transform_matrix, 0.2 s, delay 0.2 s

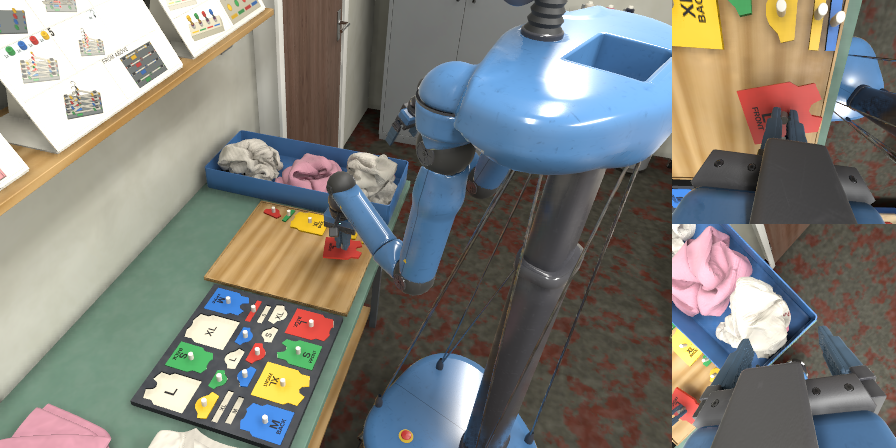R 517 -309 227, 41 -9 -91, -21 -98 0, 94. L 416 101 74, 3 -12 -99, -96 -27 1, 11. Base. Camera -355 1058 1105, 51 -60 -62, -75 -66 2
right matrix: 0.887 -0.207 0.414 0.517 -0.188 -0.978 -0.086 -0.309 0.422 -0.002 -0.906 0.227; gripper: 0.094
left matrix: 0.272 -0.962 0.029 0.416 -0.954 -0.274 -0.122 0.101 0.125 0.005 -0.992 0.074; gripper: 0.011
base: 0.000 0.000 0.000

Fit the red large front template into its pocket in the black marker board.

right matrix: 0.887 -0.207 0.414 0.517 -0.188 -0.978 -0.087 -0.308 0.423 -0.001 -0.906 0.227
left matrix: 0.724 -0.684 0.084 0.416 -0.679 -0.729 -0.081 0.215 0.116 0.001 -0.993 0.075; gripper: 0.000
